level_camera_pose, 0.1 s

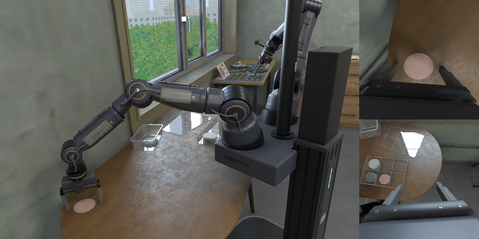R 443 334 1574, -49 86 14, 26 0 97, 88. L -404 636 798, 0 100 0, 95 0 30, 110. Base. Camera 1398, -2 37 93, 100 6 0
R611584643451586514526500597088 L399659450500600500595500530110 B500500500

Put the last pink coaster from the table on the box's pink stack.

L399660450500600500595500530078
